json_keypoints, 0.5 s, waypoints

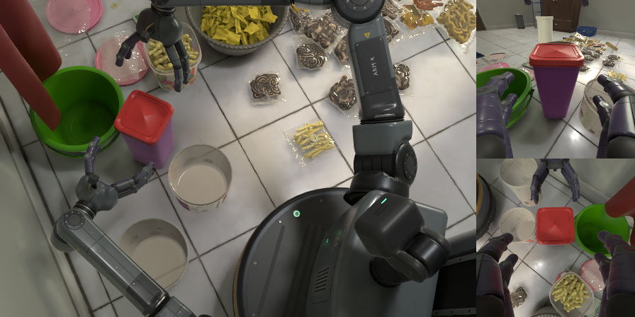R 673 -380 427, 6 49 -87, 99 -12 0, 151, tips 22 -86 176, 22 86 176, -22 86 176, -22 -86 176. L 700 -165 273, -12 -94 -31, -99 13 0, 149, tips 22 84 176, 22 -84 176, -22 -85 176, -22 85 176. Camera 334 192 1632, 4 -32 -95, -95 -29 6
{"right": {"points": [665.8, -439.6, 531.4, 587.7, -370.1, 427.4, 757.8, -390.5, 427.2], "thumb": [22.1, -85.6, 175.9], "index": [22.1, 85.7, 176.0], "middle": [-22.1, 85.7, 175.7], "ring": [-22.1, -85.5, 175.8]}, "left": {"points": [714.8, -51.4, 310.0, 616.1, -153.8, 273.2, 784.1, -175.7, 273.5], "thumb": [22.4, 84.2, 175.8], "index": [22.1, -84.4, 176.4], "middle": [-22.1, -84.7, 176.0], "ring": [-22.1, 84.8, 176.5]}}

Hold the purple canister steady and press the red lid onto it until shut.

{"right": {"points": [665.9, -439.5, 531.3, 587.9, -370.2, 427.2, 757.8, -390.5, 427.0], "index": [22.1, 85.0, 176.0], "middle": [-22.1, 86.3, 175.9], "ring": [-22.1, -85.8, 175.8]}, "left": {"points": [716.3, -40.4, 319.3, 617.0, -142.3, 283.1, 784.9, -165.1, 283.0], "thumb": [22.4, 84.8, 176.1], "index": [22.1, -84.3, 176.5], "middle": [-22.1, -84.0, 175.7], "ring": [-22.1, 84.7, 176.5]}}
